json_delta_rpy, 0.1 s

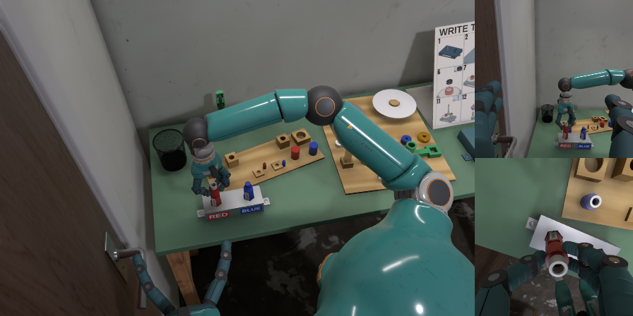R 547 18 120, -3 -5 -100, -23 -97 5, 19, tips 0 -17 145, 12 18 146, -12 20 146. L 317 295 428, 77 -63 11, -63 -78 -3, 126, tips 0 75 145, 12 -74 147, -12 -74 147. Base. Camera 11 456 1068, 45 -46 -77, -76 -65 -6

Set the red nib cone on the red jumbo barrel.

{"right": {"position": {"x": 0.1, "y": -0.2, "z": -0.9}, "grip": 0.03}}
